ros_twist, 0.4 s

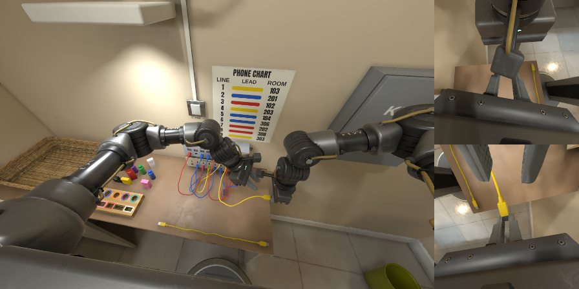R 416 -189 986, 0 0 -100, 100 -5 0, 10. L 439 -106 1043, -10 -65 -76, -94 30 -13, 25. Base. Camera 130 10 1566, 69 9 -72, 12 -99 0

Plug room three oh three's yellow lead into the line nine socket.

right_twist: {linear: {x: 0.000, y: 0.000, z: 0.000}, angular: {x: 0.00, y: 0.00, z: 0.00}}
right_gripper: {position: 0.000}
left_twist: {linear: {x: -0.035, y: -0.071, z: -0.055}, angular: {x: -0.27, y: 0.31, z: 0.47}}
left_gripper: {position: 0.025}
cmd_vel: {linear: {x: 0.000, y: 0.000}, angular: {z: 0.000}}
